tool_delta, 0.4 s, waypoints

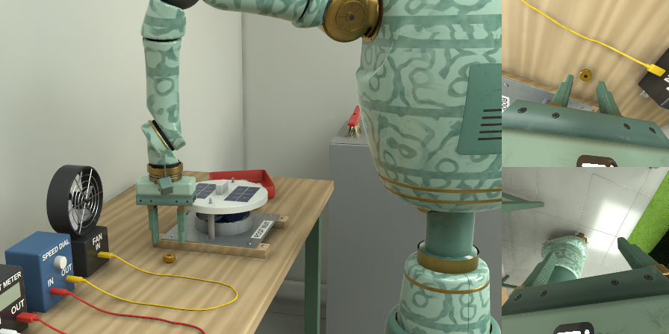R 601 554 1761, 0 100 0, 97 0 25, 110. L -170 490 1258, 0 100 0, -99 0 10, 42. Base. Camera 545, 0 27 96, 100 1 0

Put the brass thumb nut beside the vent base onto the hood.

R500500500 L499501542500500500500 B500500500
